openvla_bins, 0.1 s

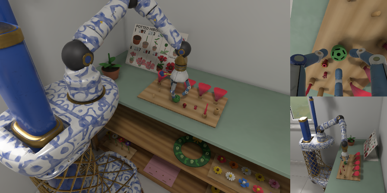R 174 -21 1003, 0 79 61, 59 -49 64, 55, tips 0 -36 147, 31 18 146, -31 18 146. Camera 669, 0 -79 -61

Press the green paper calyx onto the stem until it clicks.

128 133 133 128 128 128 98 128 128 128 128 128 128 128 128 128
